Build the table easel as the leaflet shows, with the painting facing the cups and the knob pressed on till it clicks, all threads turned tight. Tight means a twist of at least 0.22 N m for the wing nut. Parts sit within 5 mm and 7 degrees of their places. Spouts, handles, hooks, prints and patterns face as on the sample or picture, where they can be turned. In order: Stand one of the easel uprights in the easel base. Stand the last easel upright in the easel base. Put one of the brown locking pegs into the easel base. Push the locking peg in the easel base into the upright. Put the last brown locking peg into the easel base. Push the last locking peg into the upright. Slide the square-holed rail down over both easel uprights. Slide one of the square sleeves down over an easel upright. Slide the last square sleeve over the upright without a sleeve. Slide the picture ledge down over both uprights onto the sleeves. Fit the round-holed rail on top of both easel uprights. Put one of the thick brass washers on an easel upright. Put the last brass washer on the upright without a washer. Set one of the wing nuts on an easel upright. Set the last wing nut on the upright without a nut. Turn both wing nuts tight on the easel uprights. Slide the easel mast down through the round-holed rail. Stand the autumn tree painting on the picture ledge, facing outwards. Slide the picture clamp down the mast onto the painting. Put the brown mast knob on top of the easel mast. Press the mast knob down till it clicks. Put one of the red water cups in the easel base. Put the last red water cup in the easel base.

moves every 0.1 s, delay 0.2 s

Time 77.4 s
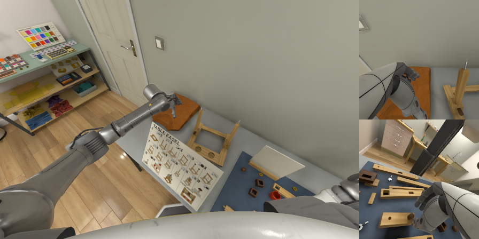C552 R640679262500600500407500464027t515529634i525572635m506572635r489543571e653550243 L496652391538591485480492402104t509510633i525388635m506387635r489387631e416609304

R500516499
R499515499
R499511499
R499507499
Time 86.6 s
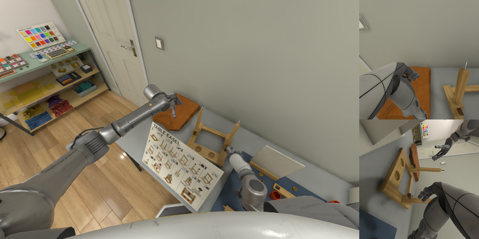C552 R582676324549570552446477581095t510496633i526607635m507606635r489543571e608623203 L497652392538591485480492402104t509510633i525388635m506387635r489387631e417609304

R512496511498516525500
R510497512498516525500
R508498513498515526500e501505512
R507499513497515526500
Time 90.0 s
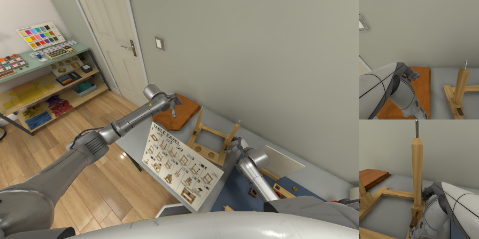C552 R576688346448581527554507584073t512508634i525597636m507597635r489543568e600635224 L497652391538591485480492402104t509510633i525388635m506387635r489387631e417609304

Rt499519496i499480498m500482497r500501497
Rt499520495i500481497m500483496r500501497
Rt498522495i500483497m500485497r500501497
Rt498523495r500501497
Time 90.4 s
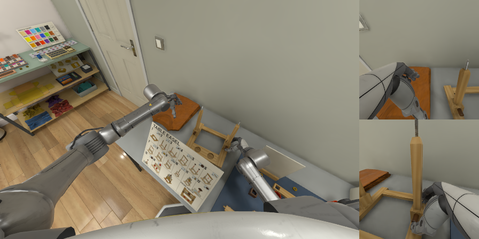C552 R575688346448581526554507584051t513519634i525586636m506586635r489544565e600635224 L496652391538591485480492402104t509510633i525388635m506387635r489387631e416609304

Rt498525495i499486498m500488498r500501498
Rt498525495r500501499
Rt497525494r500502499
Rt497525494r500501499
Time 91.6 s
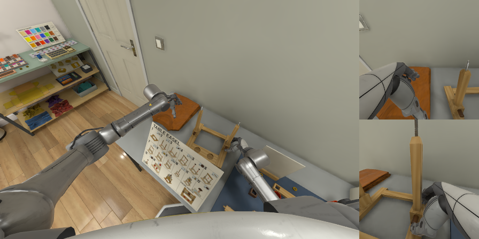C552 R575688346448581527554507584051t513517634i526584635m507584635r489547560e599635224 L496652391538591485480492402104t509510633i525388635m506387635r489387631e416609304

Rt493525494
Rt493525495
R499498500t493525495
R500498501t493525494
R500498501t492525494
R501498501t492525494
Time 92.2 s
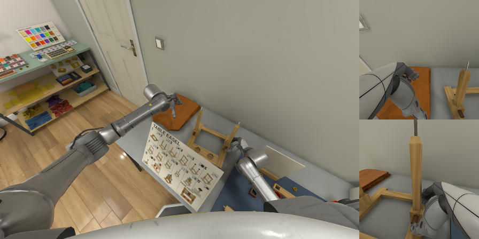C552 R575688346448581527554507584051t513517634i526584635m507584635r489547560e599635224 L496652391538591485480492402104t509510633i525388635m506387635r489387631e416609304

R501499502t492525494
R501499502t492525494
R501499502t491525494
R501499502t491525494
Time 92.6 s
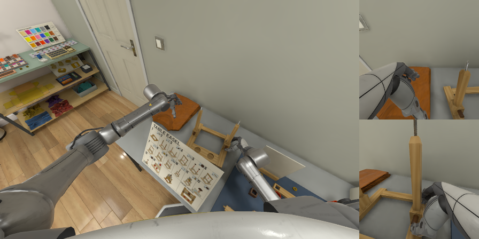C552 R576688348448581526554507584051t513516634i526583635m508584635r489547560e600635225 L496652391538591485480492402104t509510633i525388635m506387635r489387631e416609304

R501500502t491526494
R501500502t491526494
Rt491526494i499489498
Rt490526494
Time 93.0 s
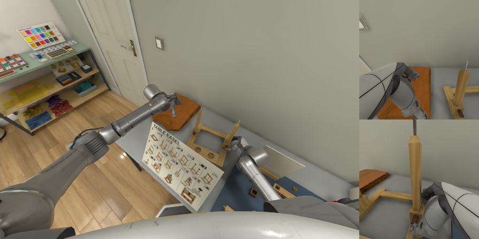C552 R577689349448581526554507584051t513516633i526583635m508583635r489547560e601635227 L497652391538591485480492402104t509510633i525388635m506387635r489387631e417609304

Rt490526494
Rt490526494
Rt490525494
Rt490525494
Rt490525494
Rt490525494
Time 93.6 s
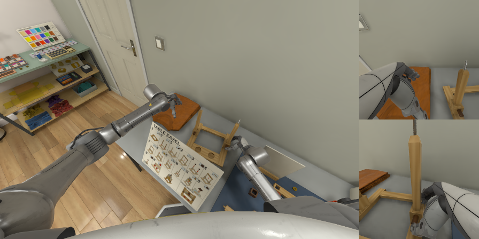C552 R577689349448581526554507584051t513516633i527583635m508583635r489547560e601635227 L497652391538591485480492402104t509510633i525388635m506387635r489387631e417609304

Rt490525494
Rt490525494
Rt490525495
Rt490525495
Rt490525495
Rt490525495
Rt490526495
Rt490526495
Rt490526494
Rt490526494
Rt490526494
Rt490525494
Rt490525494m500490498
Rt490525494
Rt490525495
Rt490525495
Rt490525494
R499499500500500500500t494513498i500494499m500495499
Rt500501500i499500500m500499500
Rt500499500i500501500m500501500
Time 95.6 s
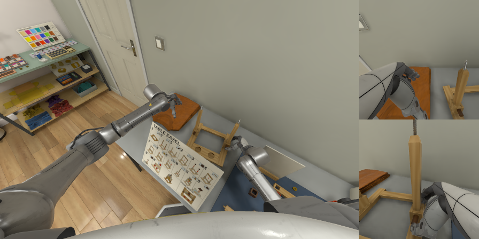C552 R577689349448581526554507584051t513516633i527583635m509584635r489547560e601635227 L497652391538591485480492402104t509510633i525388635m506387635r489387631e417609304

hold
R502496497t500500499i500501500m500501500
R506489495t500499500i500501500m500501500
R510481493500500499500t499496500i500505500m500505500r500500501
R512477490498500496500t499493501i500508500m499509500r500498505
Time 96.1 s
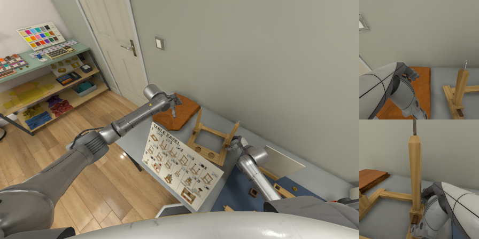C552 R577688349448581526554507584055t513514633i527585635m509586635r489547560e602634226 L497652391538591485480492402104t509510633i525388635m506387635r489387631e417609304

R510479481496500490500t499494501i499508500m498509500r500497507
R503486468493498483500m498505500r500497507
R499493454493495479500m499501500r500499506e506491476
R499498444494493479500r500500504e506486465
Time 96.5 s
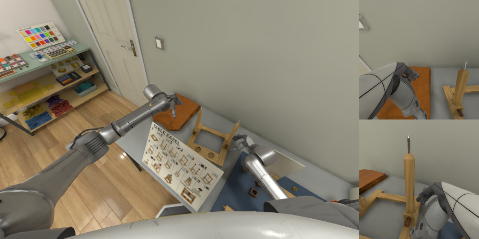C552 R582680343457587523554505584071t512507634i526593635m508595635r489544566e606631221 L496652391538591485480492402104t509510633i525388635m506387635r489387631e416609304

R503501438495492481500
R507502436496492484500r500500501
R512502436497493486500r500500501
R517503438497494488500e503468449
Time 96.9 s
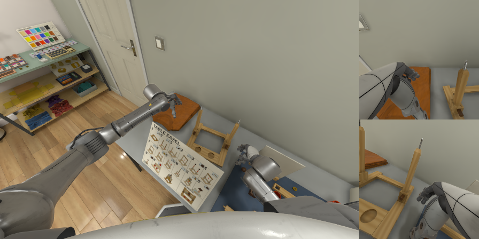C552 R584679323480597513548498588072t511507634i526594635m507595635r489543570e607626208 L497652391538591485480492402104t509510633i525388635m506387635r489387631e417609304

R524503441498495490500e504463452
R531503445498497492500e502461454
R538502449499500495500e500461459
R544502455499502497500
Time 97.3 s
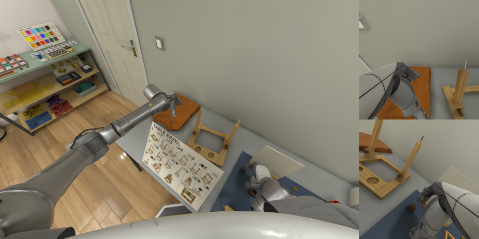C552 R592680297496600509539493592072t511507634i526594635m507595635r489543571e608613187 L497652392538591485480492402104t509510633i525388635m506387635r489387631e417609304

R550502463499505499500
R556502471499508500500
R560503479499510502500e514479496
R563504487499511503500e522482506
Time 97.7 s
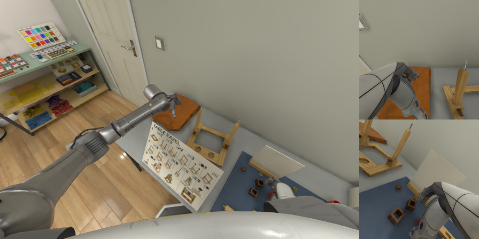C552 R613682277501600507543493590072t511507634i526594635m507595635r489543571e608595171 L496652392538591485480492402104t509510633i525388635m506387635r489387631e417609305

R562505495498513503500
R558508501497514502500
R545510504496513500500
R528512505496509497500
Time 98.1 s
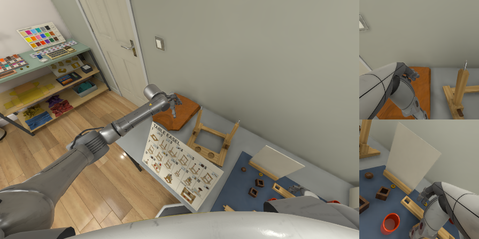C552 R636684272498600505555497583072t511507634i526594635m507595635r489543571e616590173 L496652392538591485480492402104t509510633i525388635m506387635r489387631e417609305

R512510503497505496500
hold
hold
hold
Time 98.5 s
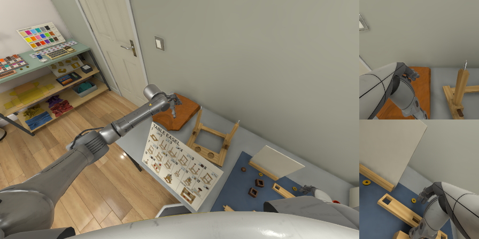C552 R650689274499600500567500575072t511507634i526594635m507595635r489543571e619594180 L496652392538591485480492402104t509510633i525388635m506387635r489387631e416609304

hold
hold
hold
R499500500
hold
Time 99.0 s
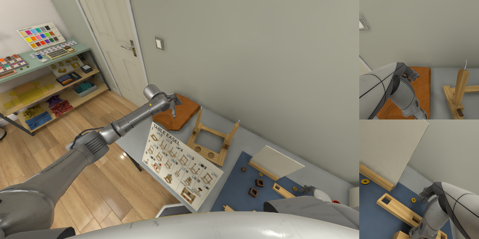C552 R650689274500600500567500575072t511507634i526594635m507595635r489543571e619594180 L496652392538591485480492402104t509510633i525388635m506387635r489387631e416609304

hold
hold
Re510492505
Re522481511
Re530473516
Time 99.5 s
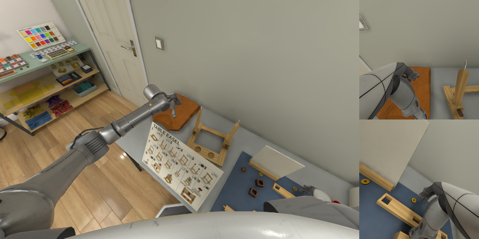C552 R650689274500600500567500575072t511507634i526594635m507595635r489543571e619594180 L496652392538591485480492402104t509510633i525388635m506387635r489387631e416609304

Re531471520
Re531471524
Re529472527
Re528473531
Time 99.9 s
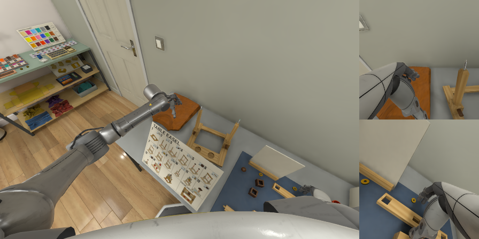C552 R650689274501600500567500575072t511507634i526594635m507595635r489543571e630585186 L496652392538591485480492402104t509510633i525388635m506387635r489387631e416609305

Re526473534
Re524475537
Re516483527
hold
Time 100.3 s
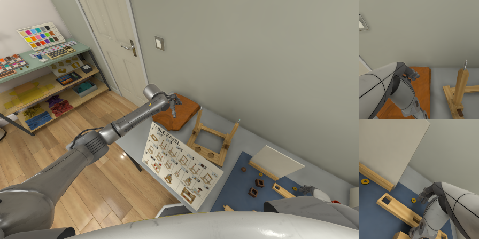C552 R650689274501600500566499575072t511507634i526594635m507595635r489543571e643571202 L496652392538591485480492402104t509510633i525388635m506387635r489387631e416609304

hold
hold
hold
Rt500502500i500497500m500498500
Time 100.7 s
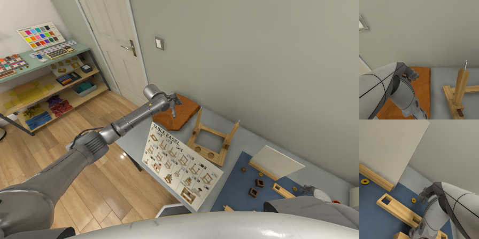C552 R650689274500600500567500575072t511507634i526594635m507595635r489543571e645569204 L496652392538591485480492402104t509510633i525388635m506387635r489387631e416609304

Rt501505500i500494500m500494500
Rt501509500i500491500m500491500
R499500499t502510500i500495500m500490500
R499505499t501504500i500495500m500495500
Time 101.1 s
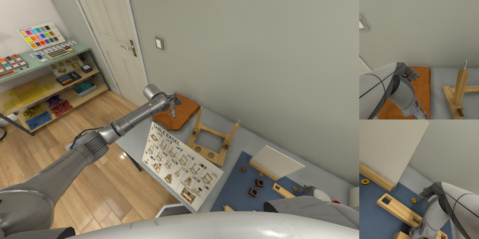C552 R650689274500600500567500575065t512510634i526590635m507591635r489543571e645569204 L496652392538591485480492402104t509510633i525388635m506387635r489387631e416609304

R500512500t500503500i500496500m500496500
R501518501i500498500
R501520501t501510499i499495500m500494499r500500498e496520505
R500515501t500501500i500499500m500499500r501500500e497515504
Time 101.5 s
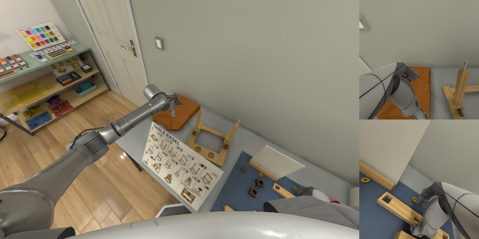C552 R650692274500600500566500575051t513517634i526584635m507584635r489543571e644572204 L496652392538591485480492402104t509510633i525388635m506387635r489387631e416609304

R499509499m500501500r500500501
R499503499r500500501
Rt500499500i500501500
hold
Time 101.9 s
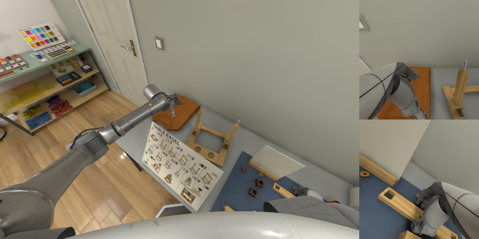C552 R650699275500600500567500575045t514520634i526582635m507581635r490543571e642578204 L496652392538591485480492402104t509510633i525388635m506387635r489387631e416609304

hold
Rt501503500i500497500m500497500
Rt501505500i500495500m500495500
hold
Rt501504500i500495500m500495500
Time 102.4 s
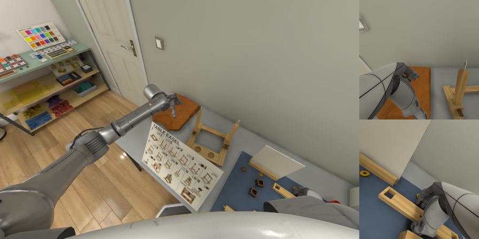C552 R651699275500600500567500575045t514520634i526581635m507581635r489543571e642579204 L496651392538591485480492402104t509510633i525388635m506387635r489387631e416609304

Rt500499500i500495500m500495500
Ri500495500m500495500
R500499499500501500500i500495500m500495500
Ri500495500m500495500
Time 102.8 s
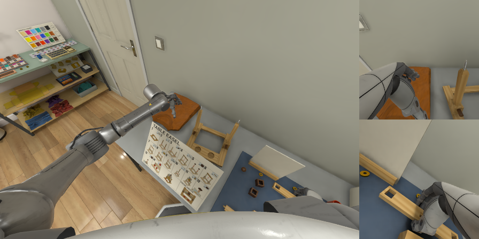C552 R651699275500600500567500575035t514522634i526574635m507573635r489543571e642579204 L496651392538591485480492402104t509510633i525388635m506387635r489387631e416609304

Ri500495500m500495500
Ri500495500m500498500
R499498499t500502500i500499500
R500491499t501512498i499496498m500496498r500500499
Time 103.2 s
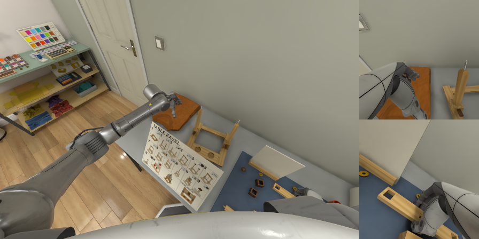C552 R651699275500600500567500574032t514520634i526569636m507569636r489543571e642579204 L496651392538591485480492402104t509510633i525388635m506387635r489387631e416609304

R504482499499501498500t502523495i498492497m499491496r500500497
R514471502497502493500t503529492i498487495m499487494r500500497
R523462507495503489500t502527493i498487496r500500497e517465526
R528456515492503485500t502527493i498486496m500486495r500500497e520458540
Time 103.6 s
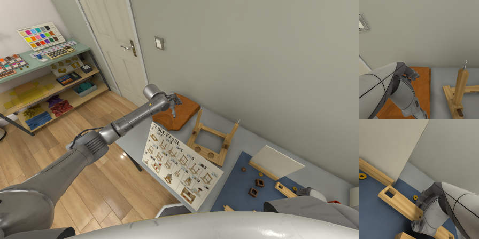C552 R652694275502600499568499573029t514523634i525569635m507569635r489543569e643575205 L496651392538591485480492402104t509510633i525388635m506387635r489387631e416609304

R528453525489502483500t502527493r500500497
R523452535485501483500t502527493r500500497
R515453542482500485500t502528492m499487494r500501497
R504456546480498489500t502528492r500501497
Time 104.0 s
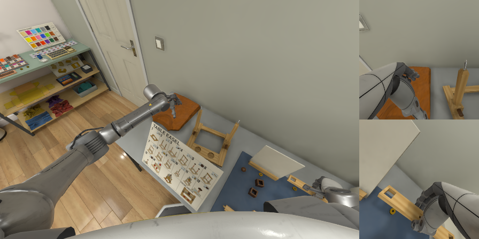C552 R665676282523596486570494571028t514523634i525568635m507568636r489543566e651559219 L496652392538591485480492402104t509510633i525388635m506387635r489387631e416609304

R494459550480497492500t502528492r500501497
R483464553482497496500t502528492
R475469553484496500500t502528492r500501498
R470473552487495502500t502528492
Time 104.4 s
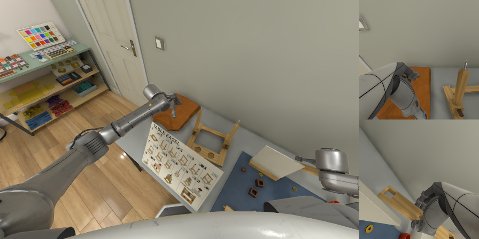C552 R667659301537585462567504574028t514524634i525568635m507568635r489545562e653551240 L496652391538591485480492402104t509510633i525388635m506387635r489387631e416609304

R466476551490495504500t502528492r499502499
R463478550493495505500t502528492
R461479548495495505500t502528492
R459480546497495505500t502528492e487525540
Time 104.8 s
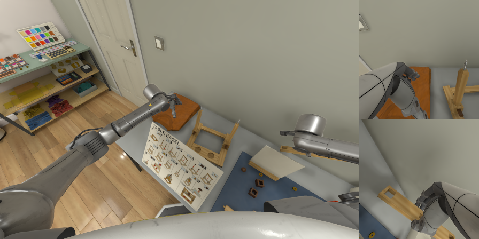C552 R654648323536579450562520576028t514524634i525568635m507568635r489546560e652560253 L496652391538591485480492402104t509510633i525388635m506387635r489387631e416609304

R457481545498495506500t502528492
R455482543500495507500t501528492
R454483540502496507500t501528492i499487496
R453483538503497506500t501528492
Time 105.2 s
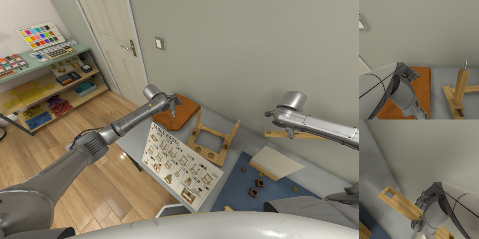C552 R634639345533580449553529580028t514524634i525568635m507568635r488547560e646572273 L496652391538591485480492402104t509510633i525388635m506387635r489387631e416609303

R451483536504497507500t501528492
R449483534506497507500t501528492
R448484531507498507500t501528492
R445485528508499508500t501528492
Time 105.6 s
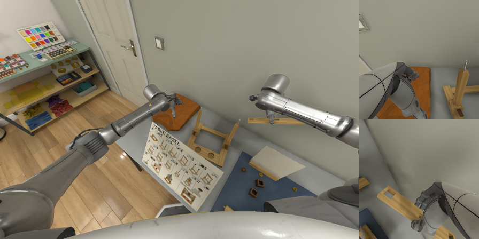C552 R614633361527585455546529584028t514524634i526568635m507568635r488547560e637579287 L496652391538591485480492402104t509510633i525388635m506387635r489387631e416609303

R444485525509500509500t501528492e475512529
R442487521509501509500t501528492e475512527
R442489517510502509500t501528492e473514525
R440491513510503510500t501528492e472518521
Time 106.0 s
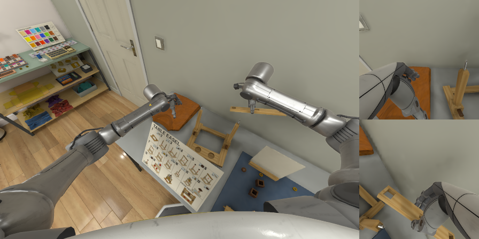C552 R593628372518592464543525587028t514524634i526568635m507568635r488547560e630584296 L496652391538591485480492402104t509510633i525388635m506387635r489387631e416609303

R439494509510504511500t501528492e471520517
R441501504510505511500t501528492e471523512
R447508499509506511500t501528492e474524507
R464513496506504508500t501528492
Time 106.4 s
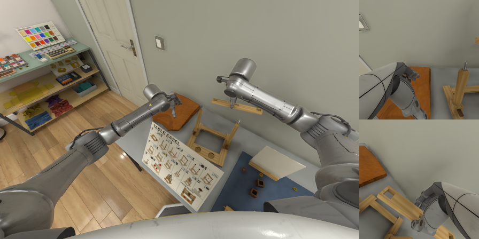C552 R564626378500598479545518588028t514524634i526568635m507568635r488547560e616593306 L497652391538591485480492402104t509510633i525388635m506387635r489387631e416609303

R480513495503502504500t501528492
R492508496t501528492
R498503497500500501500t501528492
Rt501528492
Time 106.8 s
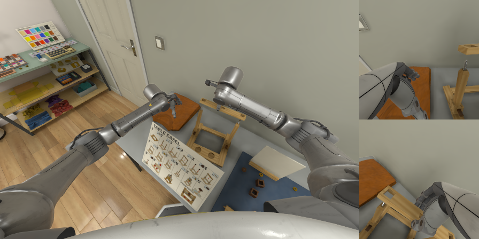C552 R554631378492599485547517587028t514524634i526568635m507568635r488547560e611599306 L497651391538591485480492402104t509510633i525388635m506387635r489387631e416609303

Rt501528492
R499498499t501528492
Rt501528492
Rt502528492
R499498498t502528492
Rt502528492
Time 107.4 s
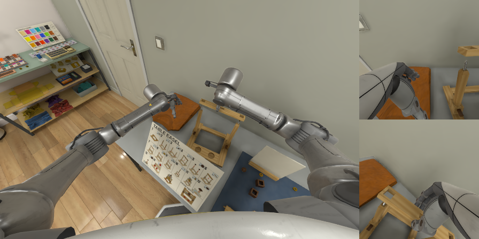C552 R554631377492598485547517587028t514524634i526568635m507568635r488547560e611599305 L497652391538591485480492402104t509510633i525388635m506387635r489387631e416609303

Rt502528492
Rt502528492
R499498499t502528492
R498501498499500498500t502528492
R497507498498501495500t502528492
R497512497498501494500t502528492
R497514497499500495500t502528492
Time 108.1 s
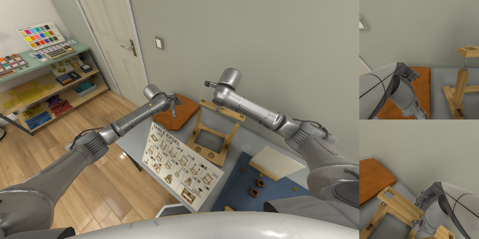C552 R553632377494598484547517586028t514524634i526568635m507568635r488547560e611599306 L497652391538591485480492402104t509510633i525388635m506387635r489387631e416609303

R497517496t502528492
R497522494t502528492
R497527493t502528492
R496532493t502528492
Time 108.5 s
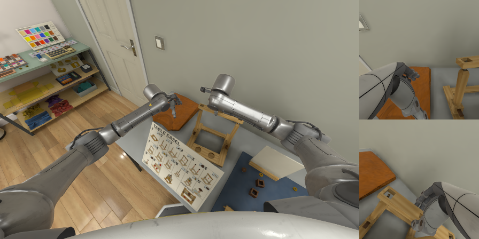C552 R553641376499598482549516586028t514524634i526568635m507568635r488547560e608603305 L497652391538591485480492402104t509510633i525388635m506387635r489387631e417609303

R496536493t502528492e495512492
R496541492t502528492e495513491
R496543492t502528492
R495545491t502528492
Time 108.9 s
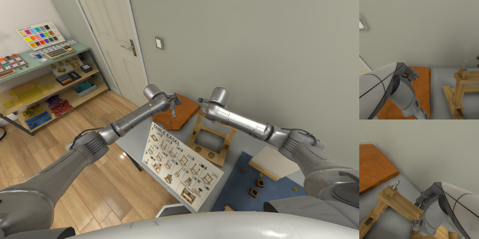C552 R551657373499598482548516586028t514524634i526568635m507568635r488547560e607608301 L497652391538591485480492402104t509510633i525388635m506387635r489387631e417609303

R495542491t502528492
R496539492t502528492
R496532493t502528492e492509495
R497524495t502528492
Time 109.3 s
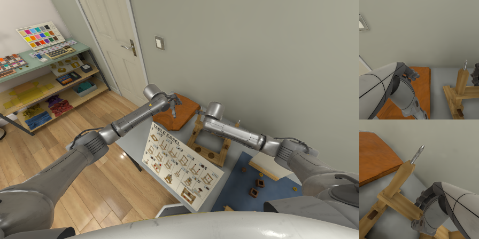C552 R550675370499598482548516586028t514523634i526568635m507568635r488547560e603616296 L497652391538591485480492402104t509510633i525388635m506387635r489387631e416609303

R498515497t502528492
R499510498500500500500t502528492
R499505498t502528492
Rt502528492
